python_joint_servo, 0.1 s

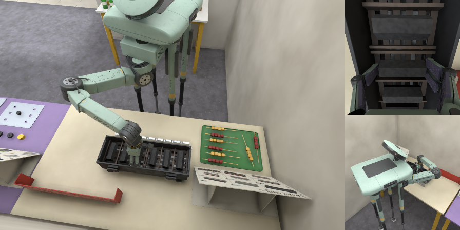R joints 37 104 -87 120 -77 85 -23, 605 171 87, 0 0 -100, 96 28 0, 100. Torso joints 606. Base. Camera 864 457 985, -52 -21 -83, -40 92 2
arm.servo_j([0.645, 1.818, -1.523, 2.096, -1.337, 1.486, -0.404])
arm.gripper.move(0.100)
torso.move(0.606)
base.move(0.000, 0.000, 0.000)

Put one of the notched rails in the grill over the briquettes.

arm.servo_j([0.647, 1.831, -1.501, 2.089, -1.315, 1.500, -0.409])
